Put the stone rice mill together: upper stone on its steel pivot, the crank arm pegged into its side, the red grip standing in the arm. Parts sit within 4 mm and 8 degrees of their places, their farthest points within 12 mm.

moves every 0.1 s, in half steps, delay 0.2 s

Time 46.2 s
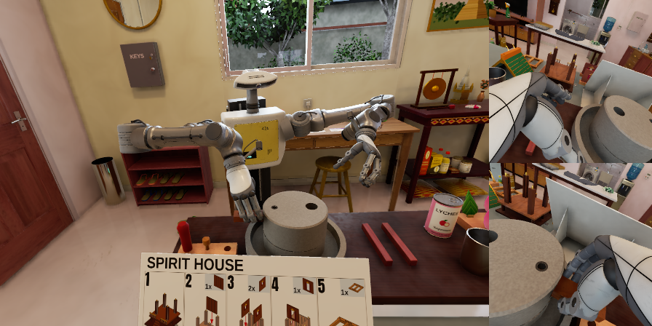C524 R503605393527596498501498400033t514524634i525573636m506572635r489571631e404555441 L580590420428563471463500593104t509511633i525389635m506388635r489387631e661564531

Rt500501500i500503500
R499496503t500501500i500501500m500502500r500503500
R497484503t500498500i500504500m500505500r500505500
R496470502t499493500i500508500m500508500r500508500
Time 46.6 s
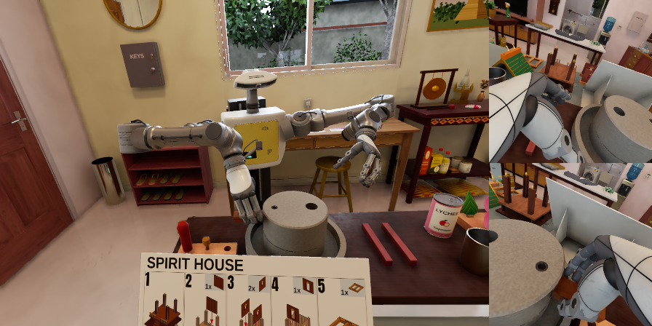C524 R503605393527596498501498400040t514522634i525578636m506578635r489578631e404555441 L580590420428563471463500593104t509511633i525389635m506388635r489387631e661564531

R496464502t499494500
R496466502
R497478503
hold
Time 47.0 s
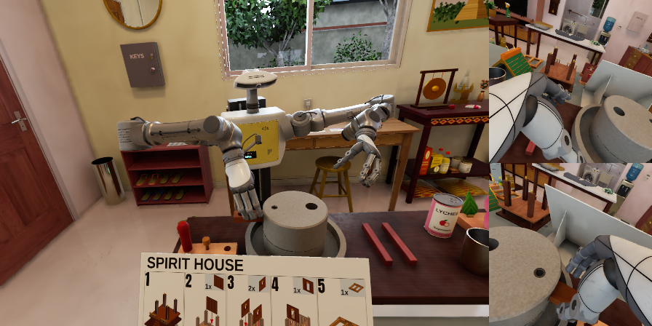C524 R502598393527596498501498400054t513516634i525586636m506585635r489586631e404553442 L580590420428563471463500593104t509511633i525389635m506388635r489387631e661564531

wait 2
Lm500501500
Li498499499m499516499r500509501
Li495499499m499547484r499540495
Li493498499m500558459r500565467
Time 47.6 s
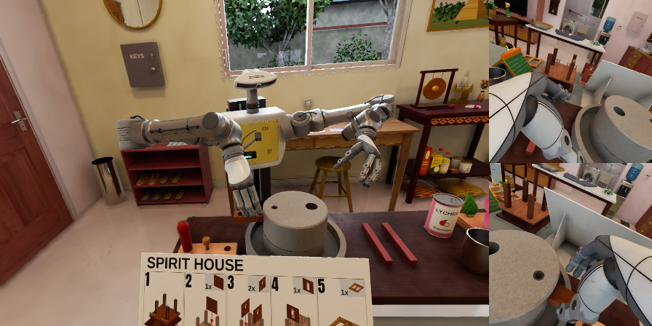C524 R502598393527596498501498400054t513516634i525586636m506585635r489586631e404552442 L580590420428563471463500593104t509510633i525389635m506389635r489388631e661564531

Li494496498m501540453r501554447
R498498501 Lm501516469r502524454
Lm501504489
Li500497499m500501493r500501492
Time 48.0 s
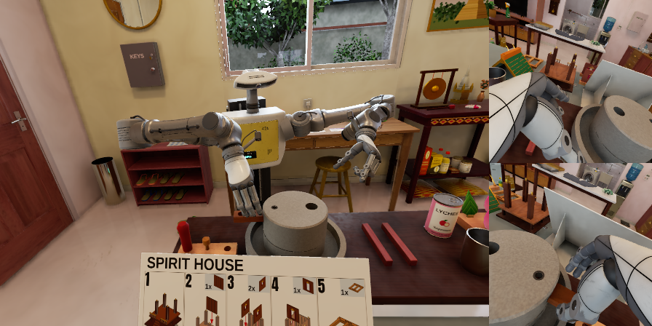C524 R502598393527596498501498400054t513516634i525586636m506585635r489586631e404552442 L580590420428563471463500593074t509510633i517390635m506451590r489457588e661564531

Lm500500495r500499495
R489498505499502498500t500499500i500501500m500502500r500501500 L494492501499500498500t501494501i500502500
R475500507498506496500 L482478499500502496500t502491501i500506500r500499498
R449500509499510492500m500501500 L457472492501504493500t502489501i500508500
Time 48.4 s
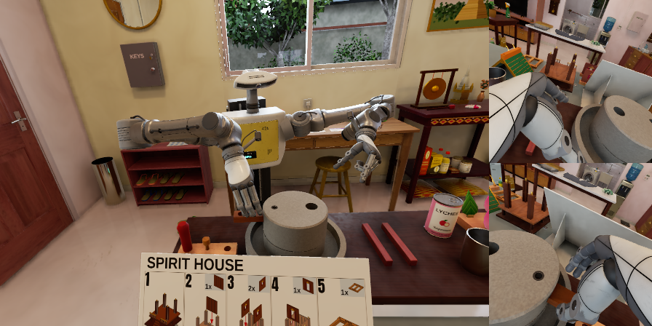C524 R502598393527596498501498400054t513516634i525586636m507586635r489586631e403552443 L580590420428563471463500593070t509509633i516392636m506453581r489457572e661564530

R425500513497514488500 L426478484502506488500t502490500i500507499e484502418
R406502514496518485500 L404490478501508487500t502490500i500508500
R398502516496520485500e419498576 L394498476501508487500t502491500i500509500
R397502518496520485500 L392504477502508488500t502490500i500510500
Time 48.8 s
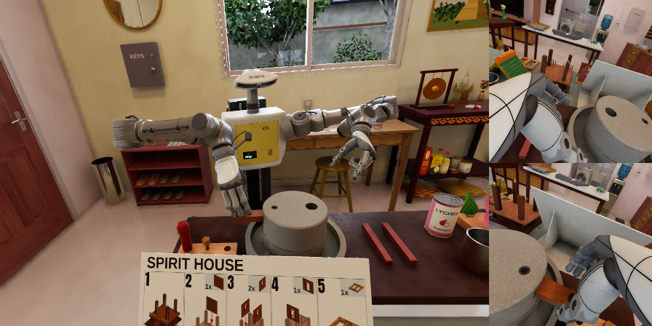C524 R491598395533594494493496400056t513515634i525587636m507587635r489587631e390554452 L570586418431568474466502594053t511496634i516401635m506453580r489457572e658564515

R399500519496520485500 L392508477502508488500t502490500i500510500
R397502518497522482500 L395512478502508488500t502491500i500510500
R396502516497522482500 L394512476502506488500t502492500i500511500e427502392
R397504518495522483500 L394512476502506488500t501493500i500505500e419500398
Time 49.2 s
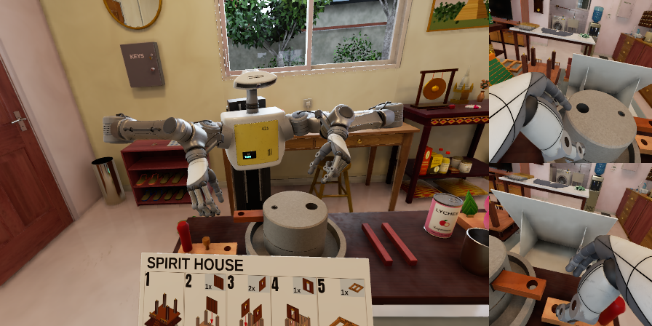C524 R466598398544588483475494403056t513515634i525587636m507587635r489587631e373553472 L544589411436575480473503596032t513482634i516416636m506453580r489457572e647568490

R399508519496522485500 L397512477500506489500t500503500e415496408
R404518520495524483500 L397514479500508489500t500494499i501511498m500500498r500500498
R409532517494526481500 L397514477500508489500t500501500i500502500m501500500r500500499
R424548515494526481500 L397514477502506488500t500499500i500501500m500500501
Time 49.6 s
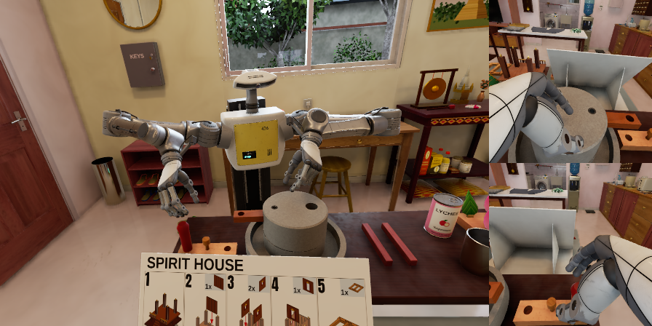C524 R447600400550582474460495408056t513515634i525587636m507587635r489587631e364551494 L524592407442579484478504597026t514479634i517421636m506453580r489457572e629566470

R446562512495524483500 L398512476500506489500t500499500i499496500m500500501r500500501e400492439
R469562509496520485500 L398514476500506489500t500498500e396488447
R488550507497514488500 L398514476500506489500e393492453
R498532505499508494500 L398514476500508489500e391496460
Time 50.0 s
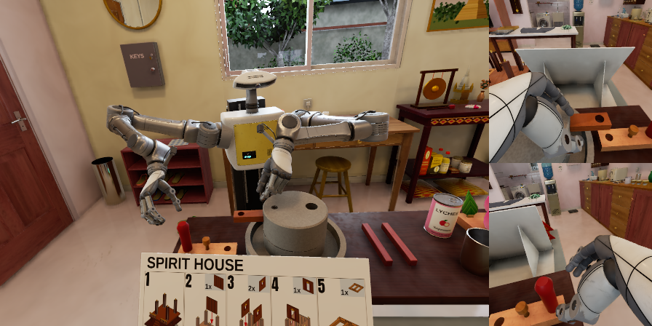C524 R432612402556572460443499418056t513515634i525587636m507587635r489587631e362550504 L499596401449585488484504599021t514476634i517423635m507453580r489457571e607565456

L398516476500508489500e390496467
L399524478502508488500e389498474
L404536480502506488500e389506480
L419552483500506489500e400518486
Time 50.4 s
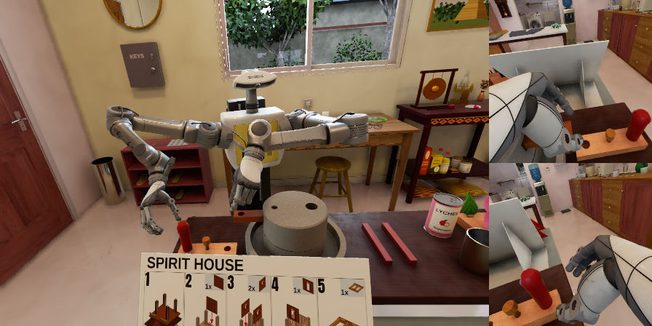C524 R432617402557570458440500420056t513515634i525587636m507587635r489587631e362551502 L480600396455589492490504599021t514475634i516423635m507453580r489457571e583563449

L440566487500508489500
L466568491501508491500
L487556495499504494500
L500536500498502496500
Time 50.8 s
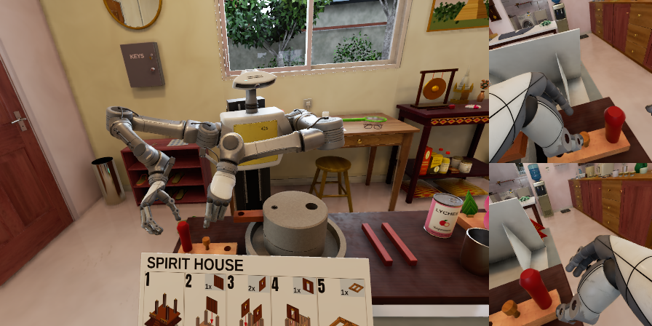C524 R431617402557571458440500420056t513515634i525587636m507587635r489587631e362551502 L463612392464593496496503600021t514475634i516423635m507453580r489457571e567568447

L503514503
hold
hold
hold
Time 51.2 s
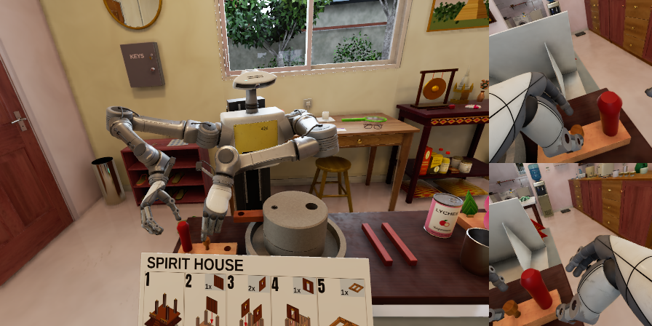C524 R432616402557571458440500420056t513515634i525587636m507587635r489587631e362551502 L463619392466594496498504600021t514475634i516423635m507453580r489457571e566571446

R503498501
R505498502
R505498502 L505498502
hold
hold
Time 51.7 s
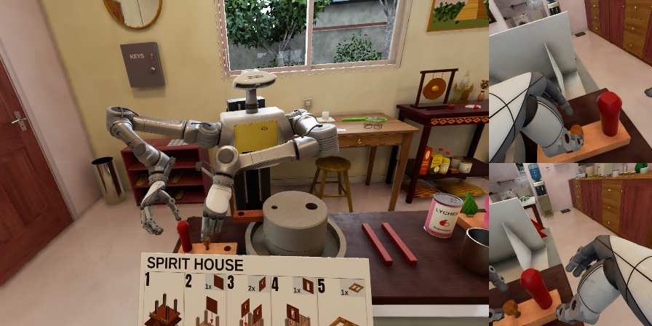C524 R432617402557571458440500420056t513515634i525587636m507587635r489587631e362551502 L463619392466594496497504600021t514475634i516423635m507453580r489457571e566571446

L501496502
L501498502
L501512502
L502526504t500499500
L502532504t501496500i500503500e497520499
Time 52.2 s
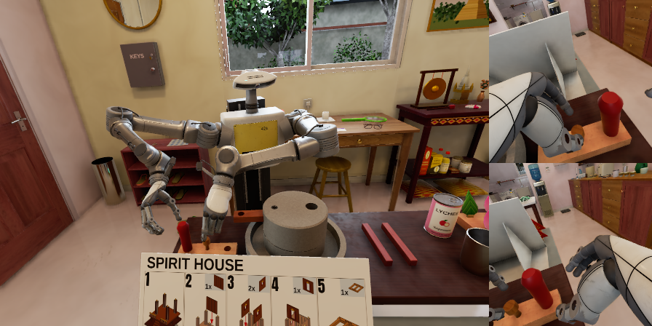C524 R432617402557571458440500420056t513515634i525587636m507587635r489587631e362551502 L463620392466594496497504600021t514475634i516423635m507453580r489457571e566571446

L502530504e497518499
L501518502t501496500i500503500e496510500
L501506502t501497500i500503500
Lt501497500i500503500
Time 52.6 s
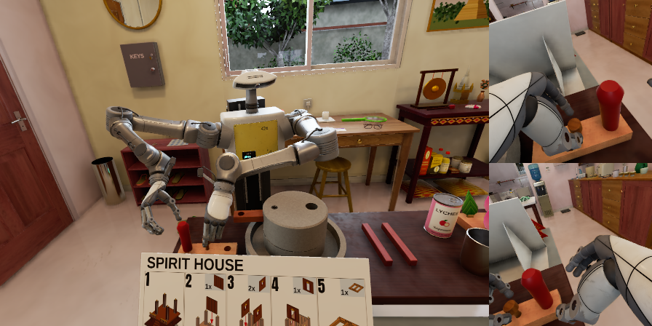C524 R432616402557571458440500420056t513515634i525587636m507587635r489587631e362551502 L463626392466594496498503600016t515471634i517425635m507453580r489457571e566575446

Lt501497500i500503500
Lt501497500i500503500
Lt501497500i500503500
Lt501497500i500504500
